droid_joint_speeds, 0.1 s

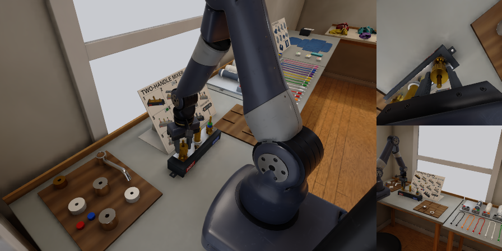R joints 13 40 112 0 28 11, 397 -77 104, 0 0 -100, 41 91 0, 39. Torso joints 584. Base. Camera 56 388 655, 45 -65 -61, -81 -59 3

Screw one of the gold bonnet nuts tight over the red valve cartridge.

[-0.01, 0.00, 0.01, -0.01, -0.01, 1.97, 0.74, 0.000, 0.000, 0.000, 0.00]
